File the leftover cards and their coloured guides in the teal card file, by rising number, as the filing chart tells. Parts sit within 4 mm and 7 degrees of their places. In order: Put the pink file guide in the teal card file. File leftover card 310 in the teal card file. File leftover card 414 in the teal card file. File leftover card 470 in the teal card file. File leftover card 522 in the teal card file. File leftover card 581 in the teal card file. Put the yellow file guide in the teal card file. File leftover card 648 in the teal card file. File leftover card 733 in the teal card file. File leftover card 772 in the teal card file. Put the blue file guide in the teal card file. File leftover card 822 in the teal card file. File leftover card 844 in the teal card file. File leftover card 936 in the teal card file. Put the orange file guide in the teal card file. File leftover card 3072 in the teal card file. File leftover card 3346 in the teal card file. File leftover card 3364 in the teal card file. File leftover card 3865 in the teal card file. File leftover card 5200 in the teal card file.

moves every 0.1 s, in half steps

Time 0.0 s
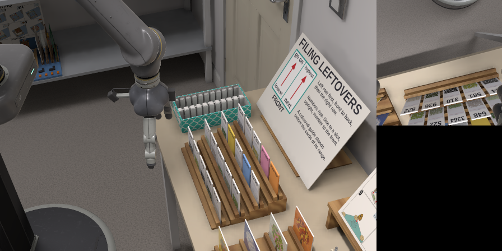C541 R472728504500600500505500600152t500408676i530590678m500590678r470590678e404590524

hold
B502500496
B507500485
B513500471
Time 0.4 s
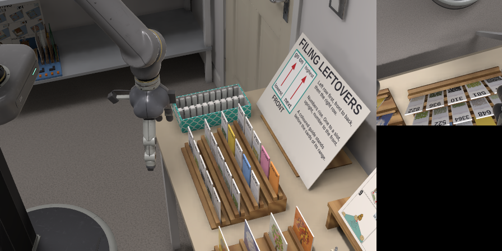C541 R473727500500600500508500600152t500408676i530590678m500590678r470590678e405590523

B519499458
R501500496 B524499446
B528498439
B531498433
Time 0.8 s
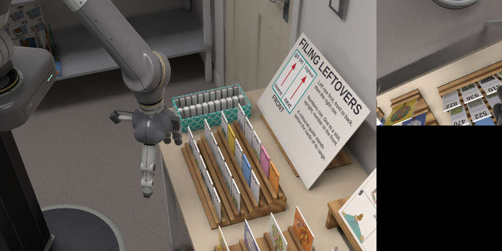C541 R476727475500600500525500597152t500408676i530590678m500590678r470590678e412590511

R500502498 B533498430
B533498430
B531498433
B527498440
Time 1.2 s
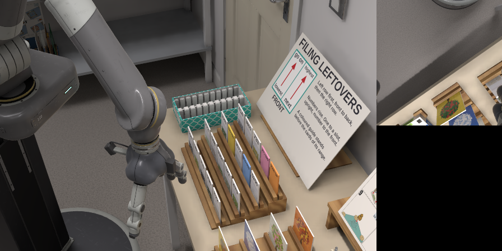C541 R474728446500600500545500589152t500408676i530590678m500590678r470590678e419590494

B524499448
B519499460
R500498502 B513499472
R500498502 B506500487
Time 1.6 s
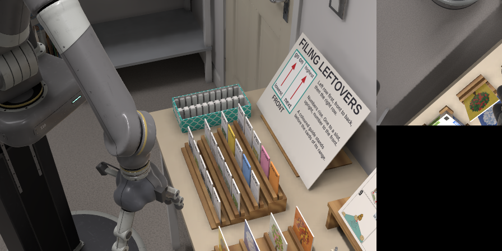C541 R470728431500600501555500584152t500408676i530590678m500590678r470590678e421590483

R501498504
hold
hold
hold
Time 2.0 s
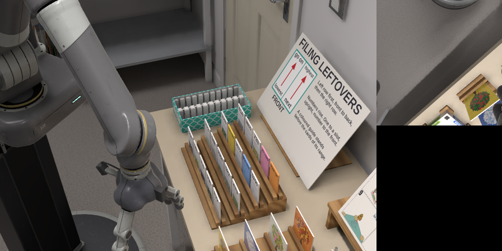C541 R471728431500600500555500584152t500408676i530590678m500590678r470590678e421590483

Ri500501500r500501500
Ri500508497r500508497
Ri500517491r500517491
Ri500528483r500528483
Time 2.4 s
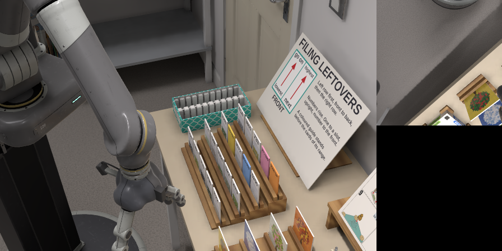C541 R471728431500600500555500584152t500408676i530602673m500590678r470602673e421590483

Ri500523485r500523485
Ri500517488r500517488
Ri500508493r500508493
hold
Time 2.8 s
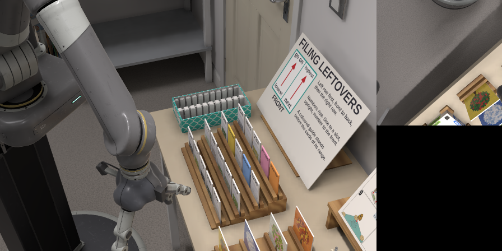C541 R471728431500600500555500584152t500407676i530623658m500590678r470623658e421590483

hold
R502500502500502500500t500506500m500494500
R503500503500504500500t500512500m500488500
R506500507500510500500t500511500m500489500
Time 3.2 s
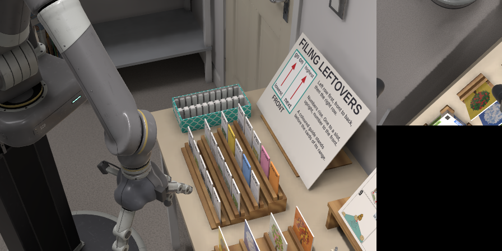C541 R471728432500600500557500582142t500416677i530624657m500581679r470624657e422590483

R508498510500514500500t500510499m500490499
R513498514500518500500t500508499m500489499
R516500515500522500500t500507500m500489500
R518500519500526500500t500506500m500488500
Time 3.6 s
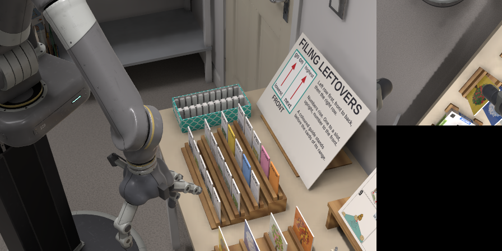C541 R474727435500600500569500572119t500425676i530624657m500568678r470624657e423590485

R521498522500528500500t500507500m500488500
R523498524500532500500t500507500m500488500
R526498527500536500500t500508499m500488500
R527500529500540500500t500509499m500488500
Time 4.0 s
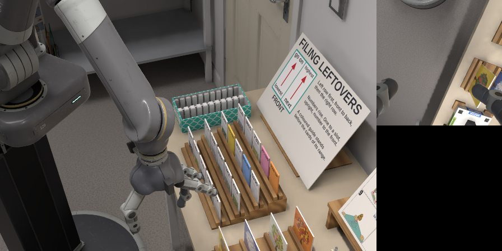C541 R480727440500600500586500551096t500434676i530624657m500553678r470624657e426590488

R529500531500542500500t500509500m500488500
R531500532500544500500t500509500m500488500
R532500534500548500500t500510500m500488500
R535500538500550500500t500510500m500488500
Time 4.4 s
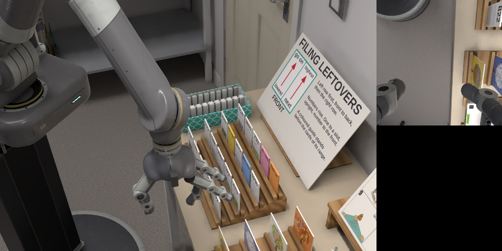C541 R487727448500600500599500517071t500444676i530624657m500538678r470624657e430591493

R537498537500552500500t500510500m500488500
R537498539500554498500t500512500m500488500
R537500541500554498500t500512500m500488500
R539500541500556500500t500512500m500488500
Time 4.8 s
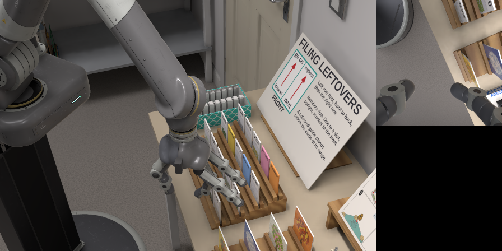C541 R495727457500600500597500474044t500457676i530624657m500524678r470624657e435592500

R542500542502558500500t500512500m500495500
R542500542502558500500t500512500m500495500
R540500543500560500500t500512500e525512542
R542500544500560498500t500512500e526512546
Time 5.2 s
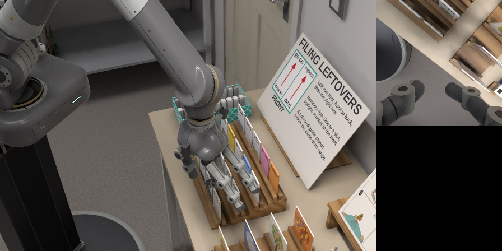C541 R505727466500600500575500433024t500470676i530624657m500518678r470624657e441594507

R543500546500560498500t500512500e525514542
R542500542500562500500t500505498i500498502m500490496r500498502e523514540
R542502542500562500500t500503500i500501500m500499500r500501500
R542500544498560498500t500504499i500500501m500495499r500500501
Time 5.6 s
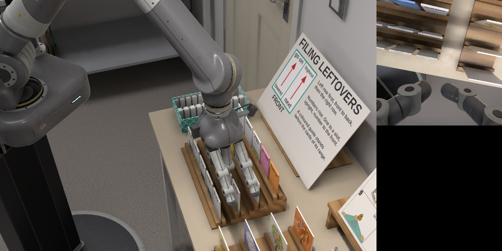C541 R515727476500600500535500406012t500478675i530625657m500513677r470625657e447598517

R542500544498560498500t500510497i500495504m500489495r500495504
R540498543498560500500t500500501i500499500m500502500r500499500
R541500540498558500500t500500501i500502498m500507502r500502498
R542502542498556498500m500510504
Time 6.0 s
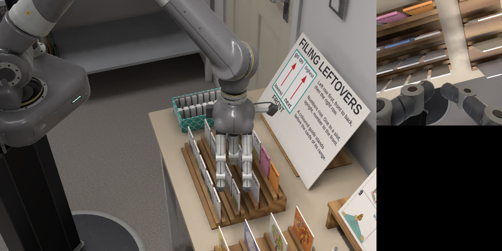C541 R524727485499600498489498401010t500481675i530624658m500514677r470624658e452603527

R538500543498556498500
R537498539498554500500
R537500537498552500500
R536502535496550501500
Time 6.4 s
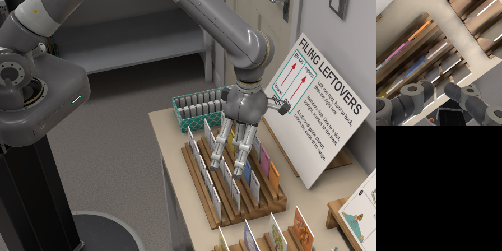C541 R533727494498600496449496414013t500481676i530625657m500517678r470625657e457610536

R534500536496548501500
R532500534498546500500
R531500530498544502500
R528500527498540502500
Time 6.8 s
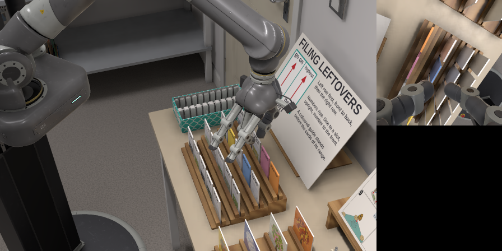C541 R540727501495600496422493437013t500481676i530625657m500517678r470625657e461618543

R526502527498536502500
R523500524498534502500
R521500520498530502500
R520500518500526500500
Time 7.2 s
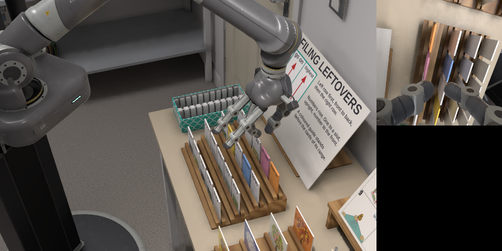C541 R545727506492600496409491459013t500481676i530625657m500517678r470625657e465625546

R518500517500522500500
R513500514500518502500
R510500510500514502500
R507500505500510500500
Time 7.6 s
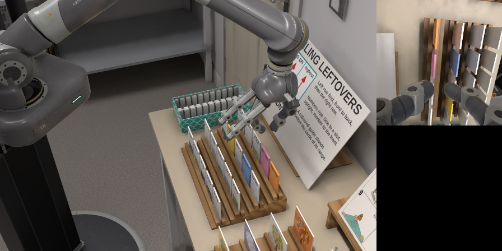C541 R548727509490599497405490472013t500481676i530625657m500517678r470625657e467629546

R503500503500506500500
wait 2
R500500500
hold
R500502500
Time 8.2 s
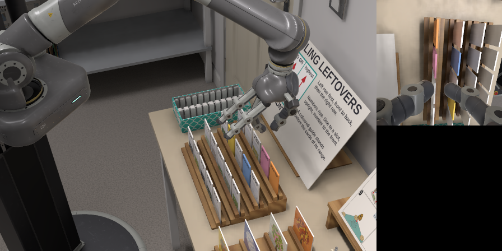C541 R548727510490599497404490474013t500481676i530625657m500517678r470625657e467629547

R500514498
R497530497
R497556497
R497576497
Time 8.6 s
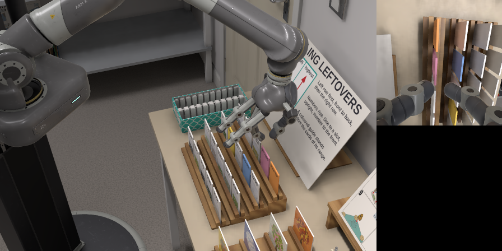C541 R548736509490599497404489474013t500481676i530625657m500517678r470625657e469633547

R500576498
R500562498
R500542498
R500526500
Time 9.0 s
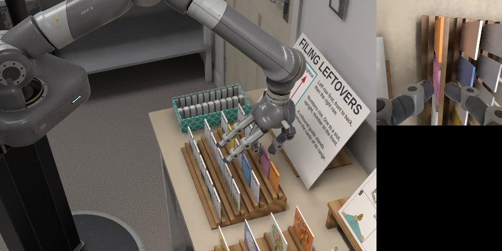C541 R548749509490599497404489474013t500481676i530625657m500517678r470625657e472640547

hold
hold
hold
hold
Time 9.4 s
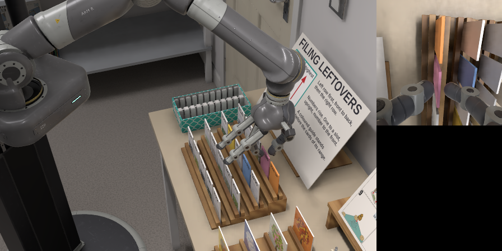C541 R548749509490599497404490474013t500481676i530625657m500517678r470625657e472640547

R498502500t500504500m500496500
R498504500m500495500
Rt500505500m500495500
Rt500505500m500495500
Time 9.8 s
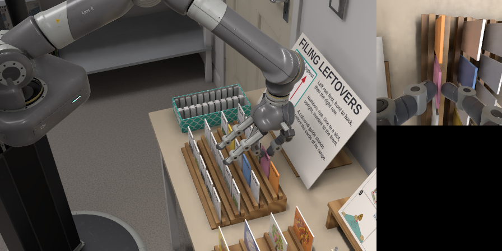C541 R548750509490599497404490474004t500485676i530625657m500512678r470625657e472640547

Rt500504500m500495500
R498496500t500502500m500498500
R498486500t500503499i500499501m500494497r500499501
R500472500t500506497i500494505m500489494r500494505
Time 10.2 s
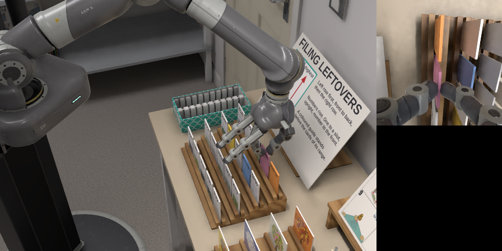C541 R548748509490599497404490474000t500486676i530624657m500510678r470624657e472639547

R500448498t500509496i500493506m500485493r500493506e489478504
R500424498t500509496i500492506r500492506
R500408500t500509496i500492506r500492506
R498406502i500492506r500492506
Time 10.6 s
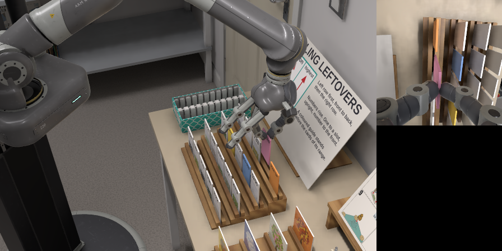C541 R548730509491600497404490474000t500487675i530614665m500509678r470614665e468632547

R487422517i500492505r500492505
R473444536i500492505r500492505
R457468558i500492505r500492505
R445490577i500492505r500492505
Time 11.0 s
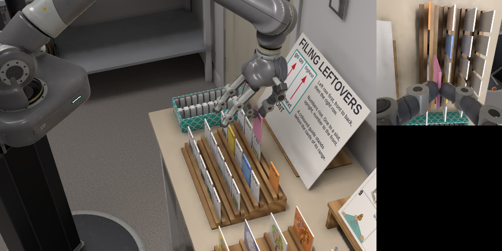C541 R540720519491600498404490474000t500487675i530605671m500509678r470605671e460622552

R440506582i500492504r500492504
R440514582i500492504r500492504
R442518580
R440520582
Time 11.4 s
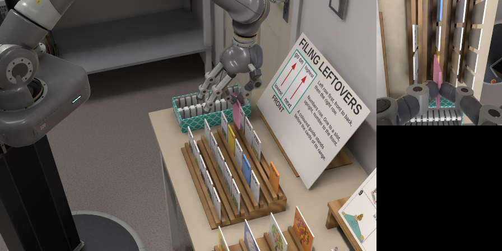C541 R527723538491600497404490474000t500487675i530596676m500509678r470596676e448616564

R440520582
R440520582e449494548
R442520580
R442520580
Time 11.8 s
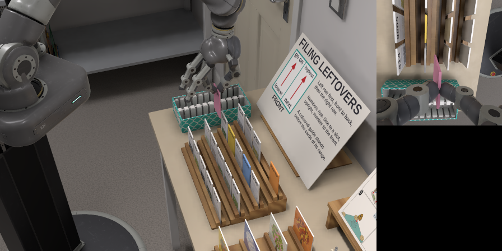C541 R514728556490599497404490474000t500487675i530596676m500509678r470596676e436613575

R442520580
R440520581
R440520582
R442520582
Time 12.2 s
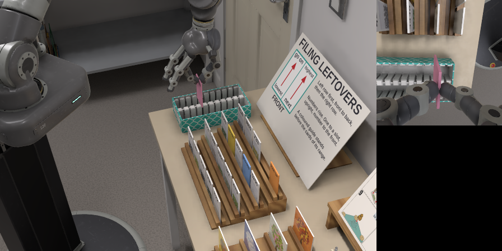C541 R501732575490599497404490474000t500487675i530596676m500509678r470596676e425612583

R442520580
R443518578
R449516568
R461514556e478494503
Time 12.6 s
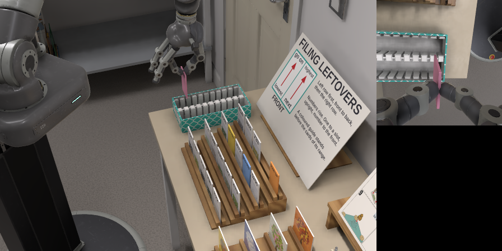C541 R489737591490599497404490474000t500487675i530596676m500509678r470596676e414614589

R473510536e490490494
R484504522e494494499
R492502510
hold
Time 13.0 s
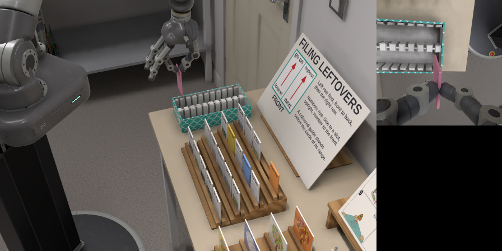C541 R486738596490599497404490474000t500487675i530596676m500509678r470596676e413612589

R500500500
hold
R500500500
R500512498
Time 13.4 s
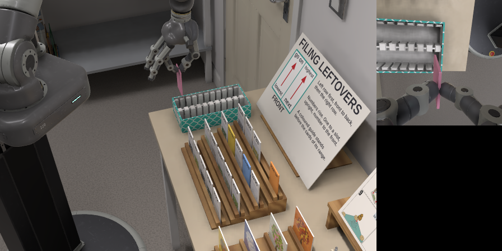C541 R486738596490599497404490474000t500487675i530596676m500509678r470596676e413612589

R501528496
R501542496
R500548498
R500540498
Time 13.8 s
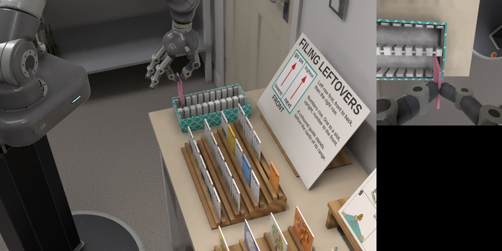C541 R486748595490599497404489474000t500487675i530596676m500509678r470596676e416617591

R500526500
R499516504
R498514509
R497518507
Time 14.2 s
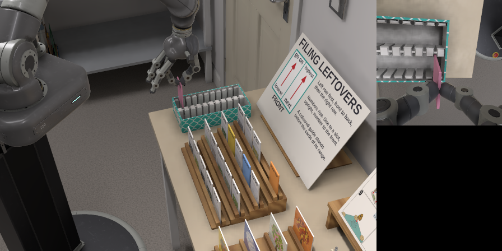C541 R486752596490599497404489474000t500487675i530596676m500509678r470596676e417620593

R500524498
R501538496
R499548496
R500540498
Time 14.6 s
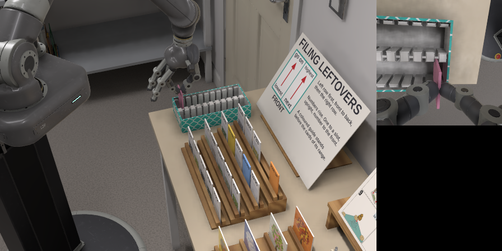C541 R486761596490599497404489474000t500487675i530596676m500509678r470596676e420625595

R500526500
R500512498
R500504498
hold
hold
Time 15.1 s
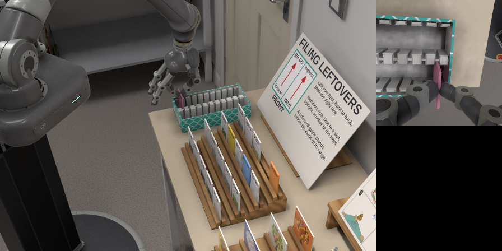C541 R486763596490599497404490474000t500487675i530596676m500509678r470596676e421627596

Rt500505498m500493497
R502498502t500501500m500499500
R502496502t500498500m500501500
R502490500t500497500m500502500
R502476500t500496499m500503499
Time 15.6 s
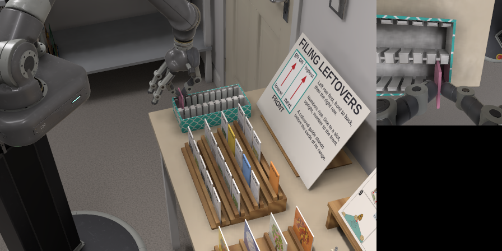C541 R487762596490599497404489474003t500485676i530596676m500511678r470596676e421626595

R501460496t500495500i500508496m500505500r500508496
R504446479t500497500i500517491r500517491
R507440458i500519489r500519489
R516452431t500499500i500516489r500516489
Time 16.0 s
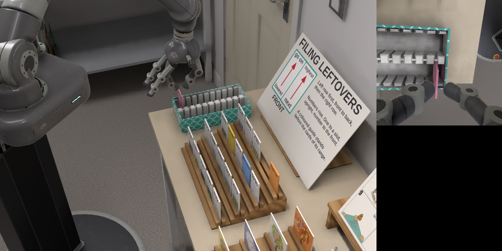C541 R488751591490599498404490474011t500482676i530611668m500516678r470611668e419618591

R520468412i500511491m500501500r500511491
R522482403i500509492r500509492
R520490402
R520492402i500504497r500504497
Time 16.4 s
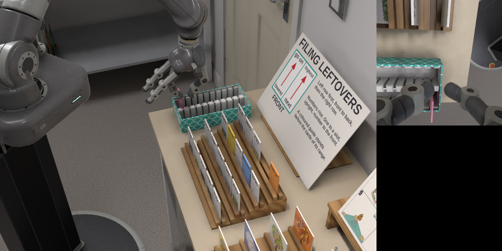C541 R492746570490599498404490474012t500481676i530623658m500517678r470623658e425612583

R520494402
R522496401
R522496401
R522498401
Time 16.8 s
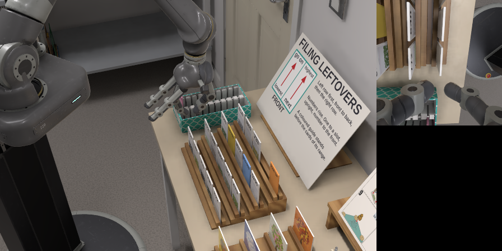C541 R496745548490599498404490473013t500481676i530625657m500517678r470625657e434610574

R522500401
R520506404
R521514406
R519530410
